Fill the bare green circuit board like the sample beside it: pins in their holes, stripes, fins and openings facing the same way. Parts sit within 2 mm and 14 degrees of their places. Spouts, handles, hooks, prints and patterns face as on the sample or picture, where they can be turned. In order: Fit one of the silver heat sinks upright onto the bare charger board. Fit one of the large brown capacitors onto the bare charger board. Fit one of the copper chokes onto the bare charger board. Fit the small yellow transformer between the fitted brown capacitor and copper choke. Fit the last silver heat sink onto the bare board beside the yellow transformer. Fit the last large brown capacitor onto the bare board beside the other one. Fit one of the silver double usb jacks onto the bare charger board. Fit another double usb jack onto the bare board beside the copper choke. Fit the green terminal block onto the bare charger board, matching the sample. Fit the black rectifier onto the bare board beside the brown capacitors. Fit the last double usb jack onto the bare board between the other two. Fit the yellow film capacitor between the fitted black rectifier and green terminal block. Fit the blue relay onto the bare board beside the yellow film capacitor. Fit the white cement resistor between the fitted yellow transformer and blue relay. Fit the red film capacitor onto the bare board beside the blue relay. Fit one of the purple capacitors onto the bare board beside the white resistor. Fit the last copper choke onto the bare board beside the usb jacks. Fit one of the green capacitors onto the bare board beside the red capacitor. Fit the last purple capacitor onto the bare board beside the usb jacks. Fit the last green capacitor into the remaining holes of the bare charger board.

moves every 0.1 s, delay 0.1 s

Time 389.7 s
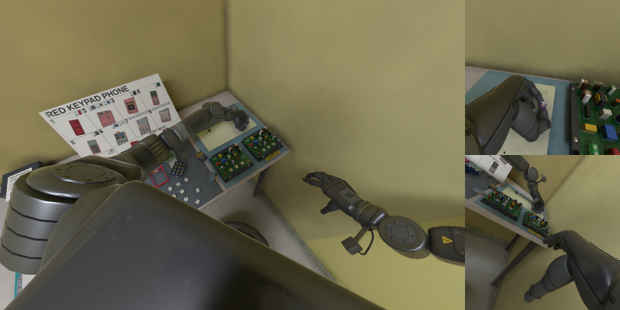C558 R568630291488595527463470588096t515488623i521606624m504606625r487607622l472604602e628532232 L515653387551582473455499411003t518467606i519442608m506456567r490459560l478459554e432604318 E526557

Lt500503500i500497500
Lt499506501i499493500m500500501r500500501l500500501
Lt500504500i499493499m500500504r500501503l500501502
Lt500502500m500501505r500501505l501502503
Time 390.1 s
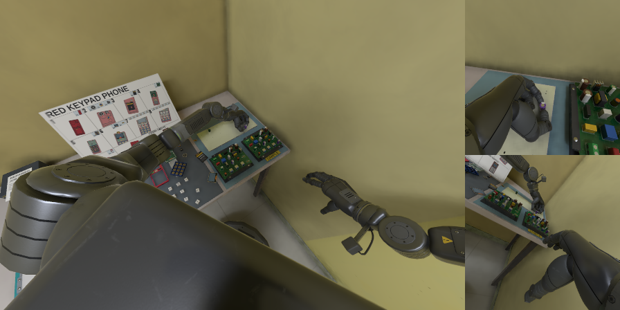C558 R568630291488595527463470588096t515488623i521606624m504606625r487607622l472604602e628532232 L515653387551582473455499411009t518471607i519438608m506456567r490459560l478459555e432604318 E526557

Lm500500505l501501503
Lm500500503
Lm500500502r500500502l500500502
hold
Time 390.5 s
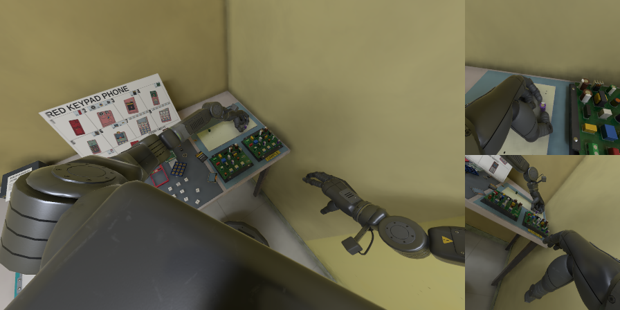C558 R568630291488595527463470588096t515488623i521606624m504606625r487607622l472604602e628532232 L515653387551582473455499411013t518473607i518433607m506456573r490460565l479461558e432604318 E526557

L500497500
L500496500
L500493499
L499490499
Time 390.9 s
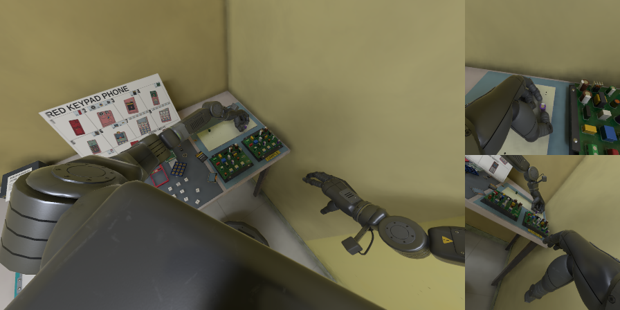C558 R568630291488595527463470588096t515488623i521606624m504606625r487607622l472604602e628532232 L516652387551582473455499411013t518473607i518433607m506457574r490460566l478461560e431604318 E526557

L499487499
L499486499
L499489499501499503500
L500491499502497507500
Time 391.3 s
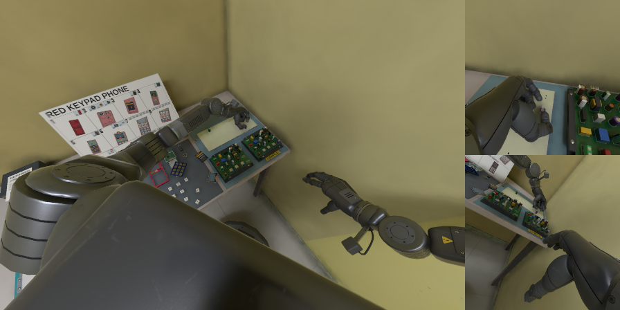C558 R568630291488595527463470588096t515488623i521606624m504606625r487607622l472604602e628532232 L515647387550582474455499411013t518473607i518433607m506457574r490460566l478461560e430603318 E526557

L501492499504495511500
L501491498505494514500
L501490498506493515500
L501492499506493515500
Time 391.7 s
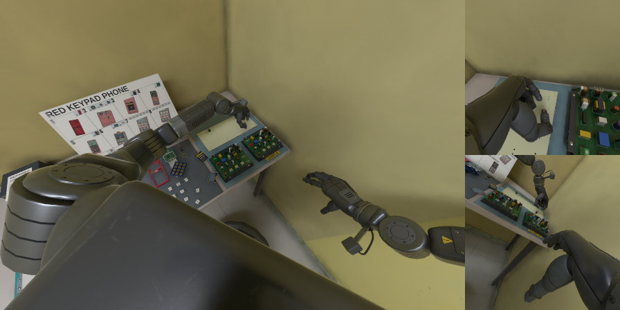C558 R568630291488595527463470588096t515488623i521606624m504606625r487607622l472604602e628532232 L515644387537591482462497407013t518473607i518433607m506457574r490460566l478461560e429601320 E526557

L501494499505493515500e510495508
L501495499505493515500
L501497499506493515500
L501499498505493515500
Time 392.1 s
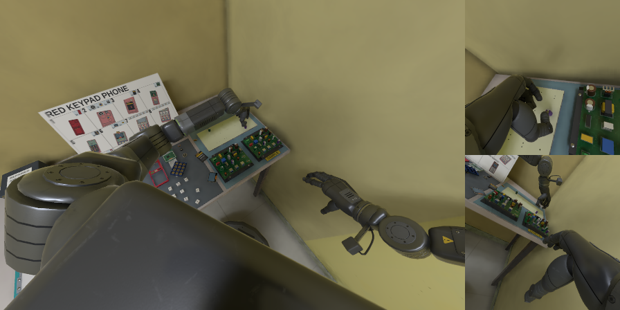C558 R568629290488595527463470588096t515488623i521606624m504606625r487607622l472604602e627532232 L515642387516598493473498404013t518473607i518433607m506457574r490460566l478461560e433599323 E526557

L501499498504495512500
L501499499503497509500
L500500499502498504500
L499500499
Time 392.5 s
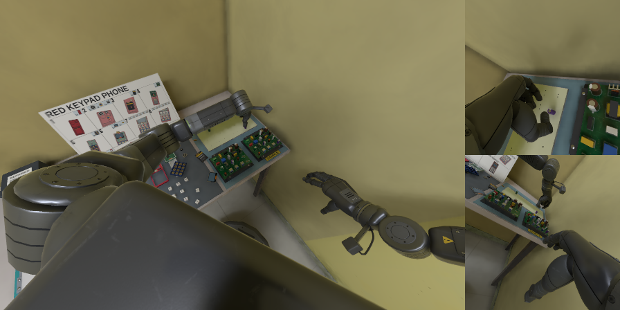C558 R568630290488595527463470588096t515488623i521606624m504606625r487607622l472604602e627531232 L515642387500600500481500402013t518473607i518433607m506457574r490460566l478461560e440599324 E526557

L499499499500500500500
hold
hold
Lt500503504i498496506
Lt500513513i497485515
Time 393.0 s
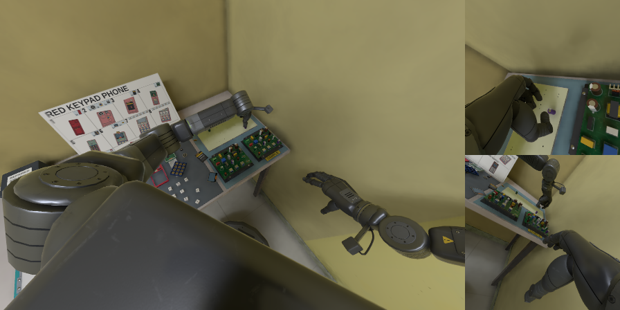C558 R568629290488595527463470588096t515488623i521606624m504606625r487607622l472604602e627531232 L515642387500600500481500402013t518473607i518433607m506457574r490460566l478461560e441599324 E526557

Lt499527517i497471516
Lt498533511i500469508
Lt498525503
Li501492499
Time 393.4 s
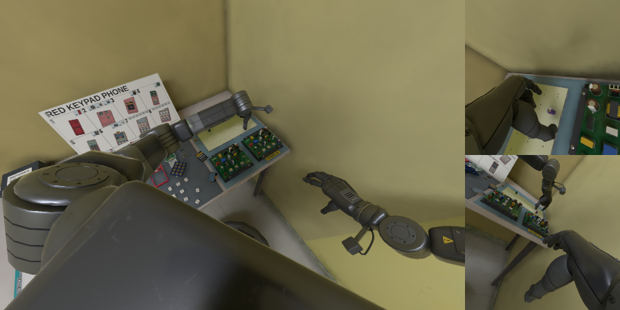C558 R568630290488595527463470588096t515488623i521606624m504606625r487607622l472604602e627531231 L515642387500600500481500402055t517499624i514402625m506457574r490460566l478461560e441599324 E526557

Lt499504499
hold
L499499500t500494501i500502501
L499500500t500489501i500507501
L499500499t500486501i500512501
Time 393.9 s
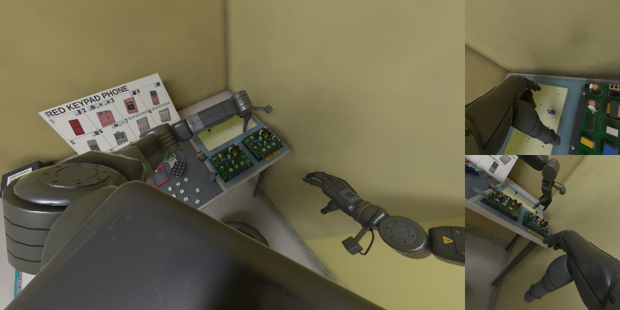C558 R568630290488595527463470588096t515488623i521606624m504606625r487607622l472604602e627531231 L515642388500600500481500402063t515505624i515399625m506457574r490460566l478461560e441599324 E526557

L499501499t500488500i500513500
Lt500489500i500511500
L499501499t500488500i500511500
Lt500487500i500512500
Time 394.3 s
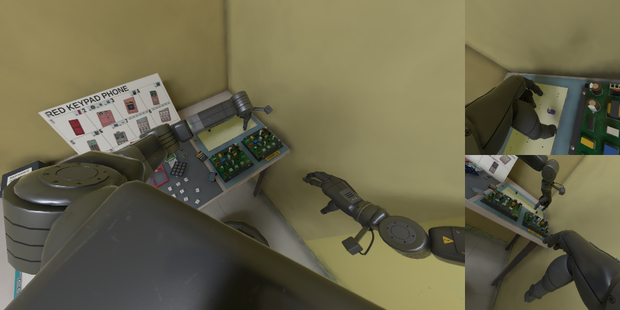C558 R568630290488595527463470588096t515488623i521606624m504606625r487607622l472604602e627531231 L515643388500600500481500402042t515492625i516414626m506457574r490460566l478461560e440599324 E526557

L500501499t500489500i500511500
Lt500491500i500512500
L499501499t500492500i500508500
Lt500496500i500506500
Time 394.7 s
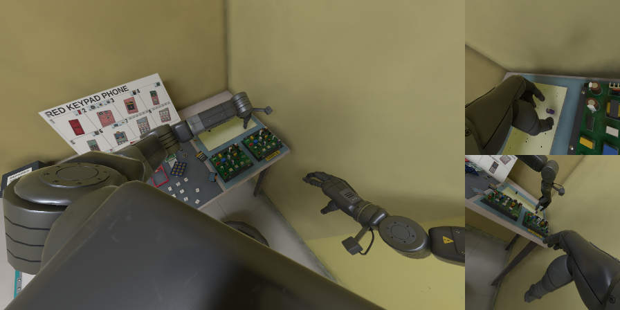C558 R568630290488595527463470588096t515488623i521606624m504606625r487607622l472604602e627531232 L515644387500600500481500402019t515477625i516430626m506457574r490460566l478461560e441599324 E526557

L499500499t500496500i500504500
L499500500t500499499i500503499
Lt500493498i500508498m500500499r500500499l501500499
L500499499t500499500i500501500m500500501r499500500l501500500
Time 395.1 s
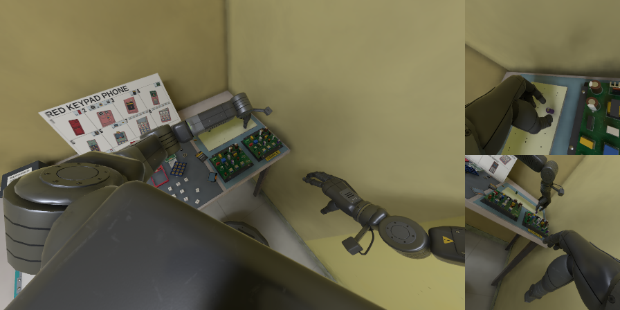C558 R568630290488595527463470588096t515488623i521606624m504606625r487607622l472604602e627531232 L515645388500600500481500402014t515474624i516435625m506457574r490460566l478461560e441599324 E526557

Lt500496500i500504500m500500499r500500499l500500499
Lt501493499i501506499m500500497r500500497l500500498
L499500499t500500501i500501500m500500501r500500501l500500501
L499504499t499498501i500502501m500500502
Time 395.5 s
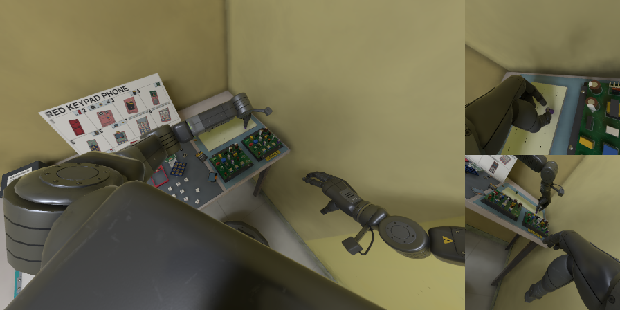C558 R568630290488595527463470588096t515488623i521606624m504606625r487607622l472604602e627531232 L515645387500600500481500402004t516468624i516441624m507457572r490460564l479461558e441599324 E526557

L499508499t499498501
L500507499500499500500t500495500i500504500
L499504500t500494500i500505500
L499502499t500498499i500502499
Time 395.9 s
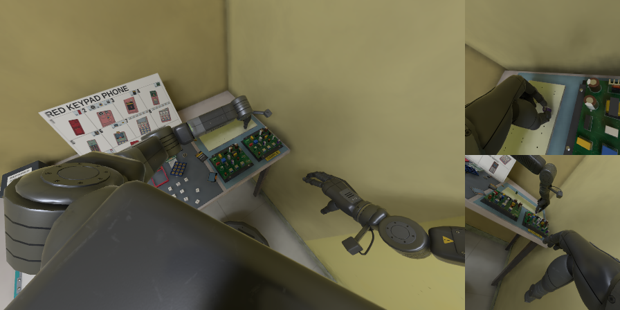C558 R568629290488595527463470588096t515488623i521606624m504606625r487607622l472604602e627531232 L515647387500600500482500402002t515466625i516442626m507457574r490460566l479461560e441600323 E526557

Lt501494498i501506498m500500499r500500498l500500499
Lt501490496i502510496m500500497r500500497l501500497
L499500500t501489496i502512496r500500497
L499496499m500500497r500500497l501499497
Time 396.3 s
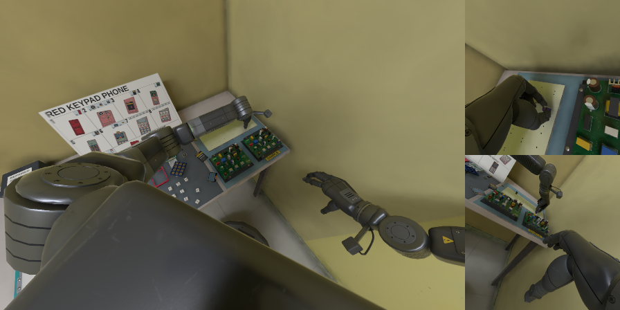C558 R568630291488595527463470588096t515488623i521606624m504606625r487607622l472604602e627532232 L515648387500600500482500402000t515465624i516443625m507456572r490460564l479461558e441600323 E526557

L499490499t501489497m500500497r500500497
L499480495m500500497r500500497l500500498
L499474488m500500497r500500497l500500498
L499478472e488498499
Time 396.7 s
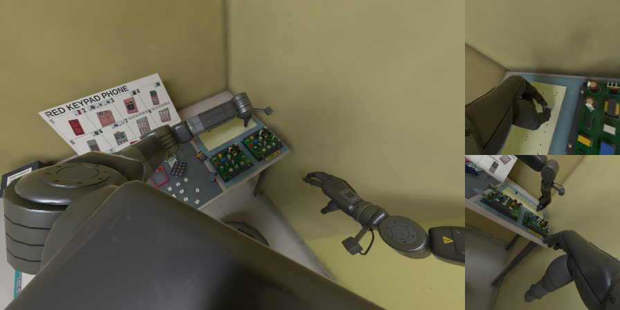C558 R568630290488595527463470588096t515488623i521606624m504606625r487607622l472604602e627531231 L515642386500600500482500402000t515465624i516443625m507456569r490460561l479460555e441600324 E526557

L499488454m500500497r500499497l500499498
L499496441
L500500432m500500497l500499498
L499502430
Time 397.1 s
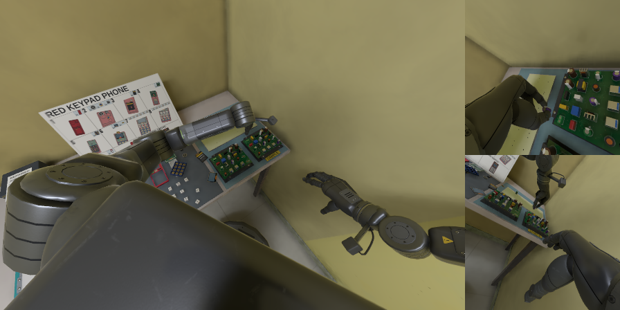C558 R568630290488595527463470588096t515488623i521606624m504606625r487607622l472604602e627532232 L515638365500600501482501402000t515465624i516443625m507456566r490459558l478459553e435602321 E526557

L499505433500501501500m500499498r500499499e495515484
L500510446e497513486
L500514462499500500500e499512487
L500512479m500500499r499499499l500499499
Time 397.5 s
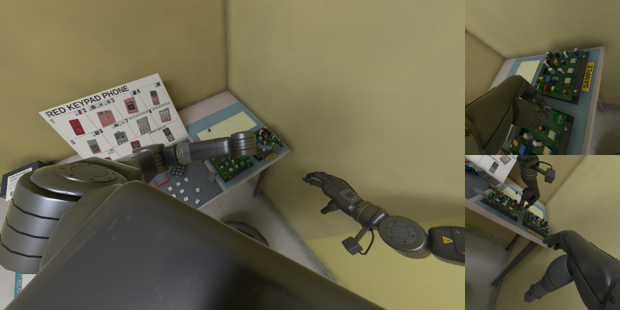C558 R568630291488595527463470588096t515488623i521606624m504606625r487607622l472604602e627532232 L515641340500600501481501402001t515465624i516443625m507455564r490459557l478459552e432609314 E526557

L500507492
L500503498
hold
hold
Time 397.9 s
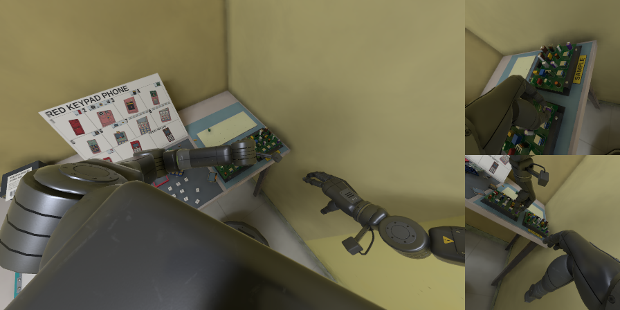C558 R568629291488595527463470588096t515488623i521606624m504606625r487607622l472604602e627531232 L515644336500600500481500402001t515465624i516443625m507455563r490458556l478458551e432611311 E526557

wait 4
L499500500
hold
hold
hold
L500499500501497500500
L500498500502495500500
L500500500501496500500
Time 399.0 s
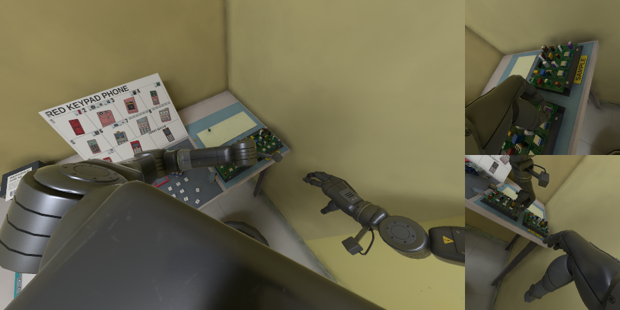C558 R568629291488595527463470588096t515488623i521606624m504606625r487607622l472604602e627531232 L515644336500600501484501401001t515465624i516443625m507455563r490458556l478458551e432611311 E526557

L499502500
L499504500
L499505500
hold
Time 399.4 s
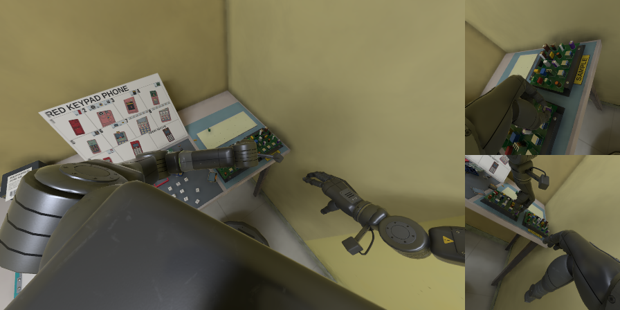C558 R568629291488595527463470588096t515488623i521606624m504606625r487607622l472604602e627531232 L515645336500600502486502401001t515465624i516443625m507455563r490458556l478458551e433612310 E526557

L499501500
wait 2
L499500500t501492497i501508497r500499500
L499499500t500497499i500503499
Lt500501500i500499500r500501500
Lt500501500i500499500r500501500
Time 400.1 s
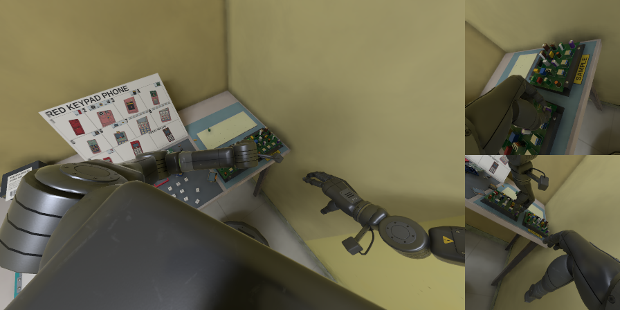C558 R568629291488595527463470588096t515488623i521606624m504606625r487607622l472604602e627531232 L515645336500600502487502401002t515466624i516443625m507455563r490457556l478458551e433612310 E526557

L499498500t500502500i500498500
L499496500t500502500i500498500
L499494500t500505500i499494500m500500502r500500501l500501501
L499491501i499494500r500502503
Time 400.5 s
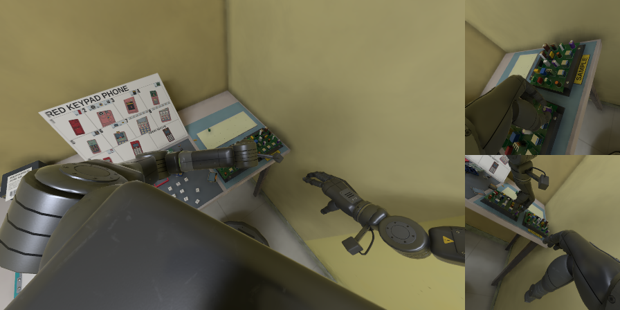C558 R568629291488595527463470588096t515488623i521606624m504606625r487607622l472604602e627531232 L515644336500600502487502401006t515468624i516440625m507455563r490458556l478458551e433612310 E526557

L497487503500501500500m500501507r500501506l501502505
L492485508500502500500m500501504r500501504l501501503
L480489519500504500500i500499500m500502505r500500503l501501505
L467495531500506500500m499501504r500500502l501501504e461478507
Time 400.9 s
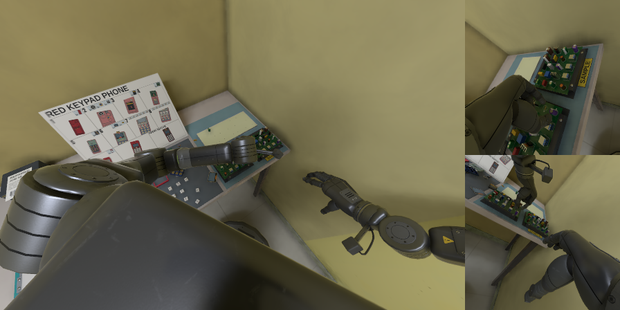C558 R568629291488595527463470588096t515488623i521606624m504606625r487607622l472604602e627531232 L513640338500600502485502401012t515472624i515434625m507456568r490460561l478460555e432610312 E526557

L457499541499508500500r500500502l500501504e450470505
L452499546499509500500m500500502r500500502l500500502e448465502
L450499548500509500500m500499502r500500502e451463499
L450499549500510499500r500500502
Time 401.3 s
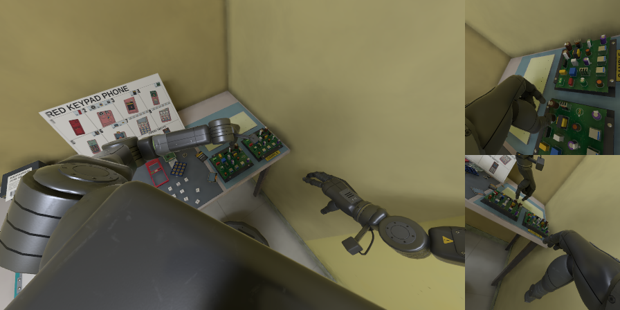C558 R568630291488595527463470588096t515488623i521606624m504606625r487607622l472604602e628532232 L494639357499600501472501404012t515472624i515434625m506458572r490460564l478461559e408594314 E526557

L451501548499510499500
L454504545500509500500m500499501r500500501
L464508536500507500500
L475512525500504500500
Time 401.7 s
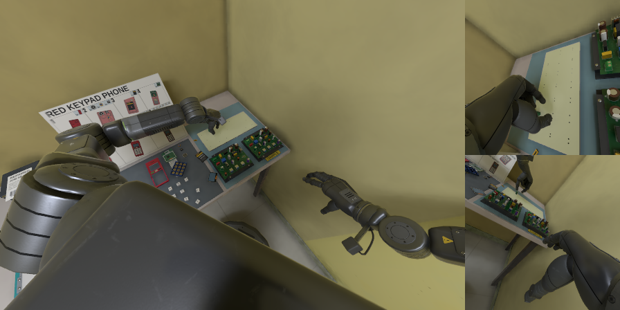C558 R568630291488595527463470588096t515488623i521606624m504606625r487607622l472604602e628532232 L473640377500600500459500409012t515472624i515434625m506456574r490460566l478461559e397583312 E526557

L487511513501502500500
L495507504501501500500
L499503500
hold
